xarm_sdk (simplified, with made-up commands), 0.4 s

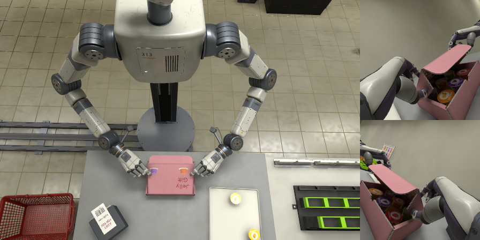R 436 -83 908, 43 59 -68, 57 41 72, 21, tips 16 22 125, 15 72 125, 6 44 74, -10 40 66, -21 39 59. L 445 130 908, 37 -63 -68, -52 46 -72, 17, tips 15 -26 124, 15 -72 125, 6 -44 67, -10 -41 60, -22 -40 54. Base. Camera 635 17 1987, -38 5 -92, 4 100 4
right.set_servo_cartesian([435.6, -83.4, 908.2, 133.5, -9.2, 135.2])
right.set_gripper_position(183)
right.move_thumb(15.5, 22.4, 124.6)
right.move_index(14.9, 72.2, 125.5)
right.move_middle(6.0, 43.8, 74.3)
right.move_ring(-9.7, 40.0, 66.1)
right.move_little(-21.2, 39.1, 59.5)
left.set_servo_cartesian([445.2, 130.2, 908.2, -133.4, -9.3, -140.8])
left.set_gripper_position(150)
left.move_thumb(15.3, -26.1, 123.6)
left.move_index(15.3, -71.9, 125.4)
left.move_middle(6.4, -44.1, 67.3)
left.move_ring(-9.6, -40.9, 59.8)
left.move_little(-21.6, -40.3, 54.3)
base.move(0.0, 0.0, 0.0)

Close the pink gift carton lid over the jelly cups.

right.set_servo_cartesian([436.1, -83.9, 907.6, 133.2, -9.1, 134.8])
right.set_gripper_position(173)
right.move_thumb(15.2, 22.7, 123.9)
right.move_index(14.9, 70.4, 125.5)
right.move_middle(5.9, 43.8, 74.3)
right.move_ring(-9.8, 40.0, 66.8)
right.move_little(-20.6, 38.6, 59.6)
left.set_servo_cartesian([445.7, 131.5, 906.5, -133.3, -9.0, -140.4])
left.set_gripper_position(179)
left.move_thumb(15.3, -22.1, 124.6)
left.move_index(15.3, -70.9, 125.4)
left.move_middle(6.4, -44.1, 73.8)
left.move_ring(-9.6, -40.9, 61.8)
left.move_little(-21.7, -40.2, 57.4)
